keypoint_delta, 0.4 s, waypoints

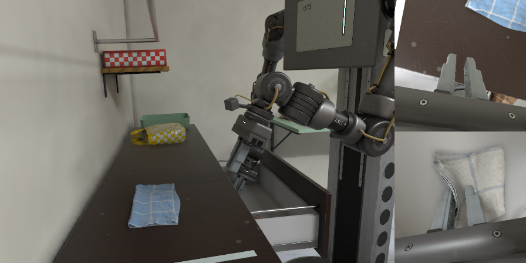R 164 553 1246, -47 87 -15, -88 -47 4, 16. L 79 222 646, -46 88 -6, -20 -4 98, 14. Base. Camera 1162, -1 20 98, 100 4 0

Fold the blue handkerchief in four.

R506476505519505500517511500 L500500499 B500500500
